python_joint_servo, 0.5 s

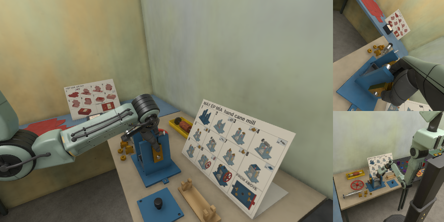R joints 10 0 103 39 -88 -95, 516 52 148, 30 -2 -95, 12 99 1, 31, tips 19 28 148, 31 78 150, 8 79 150, -13 51 68. Torso joints 825. Base. Camera 261 -510 553, 47 79 -38, 83 -54 -10
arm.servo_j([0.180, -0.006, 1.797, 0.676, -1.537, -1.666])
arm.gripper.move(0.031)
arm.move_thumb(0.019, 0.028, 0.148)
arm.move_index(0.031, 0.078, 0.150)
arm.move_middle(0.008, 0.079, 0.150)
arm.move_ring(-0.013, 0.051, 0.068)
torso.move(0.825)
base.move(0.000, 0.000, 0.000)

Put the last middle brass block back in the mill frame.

arm.servo_j([0.183, -0.007, 1.792, 0.683, -1.531, -1.662])
arm.gripper.move(0.034)
arm.move_thumb(0.019, 0.027, 0.148)
arm.move_index(0.031, 0.079, 0.150)
arm.move_middle(0.008, 0.080, 0.150)
arm.move_ring(-0.013, 0.050, 0.068)
